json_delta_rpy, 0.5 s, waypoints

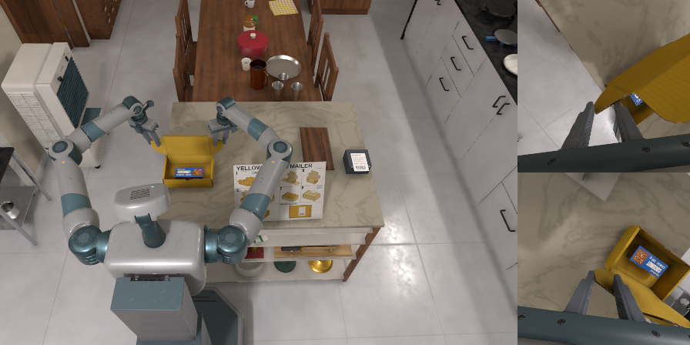R 728 -158 187, 2 17 -99, -43 89 14, 38. L 725 160 187, 2 -16 -99, -41 -90 14, 38. Base. Camera -468 -287 1637, 57 -3 -82, -2 -100 3

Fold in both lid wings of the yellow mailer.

{"right": {"position": {"x": -31.9, "y": 11.9, "z": -0.2}, "rotation": {"roll": -2.1, "pitch": -2.3, "yaw": -19.3}, "grip": 0.20}, "left": {"position": {"x": -30.8, "y": -13.1, "z": -0.8}, "rotation": {"roll": 2.2, "pitch": -2.3, "yaw": 19.4}, "grip": 0.20}, "base": {"forward": 0.1, "left": 0.0, "turn_left": 0.0}}
